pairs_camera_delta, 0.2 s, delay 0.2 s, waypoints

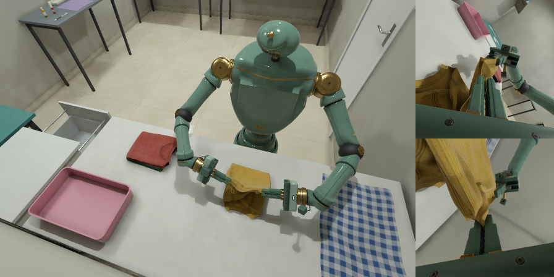R 82 177 895, 87 44 -22, 40 -89 -21, 3. L 228 217 859, -96 -4 27, 1 -99 -11, 4. Base. Camera 964, -3 -62 -78

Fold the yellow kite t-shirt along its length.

R: position x=-6 y=+31 z=+8 rotation rx=+4.8 ry=+10.1 rz=-1.5 grip=-3 | L: position x=-5 y=+31 z=+8 rotation rx=+9.6 ry=-6.6 rz=-1.9 grip=-4 | base forward=+0 left=+0 turn_left=+0.0
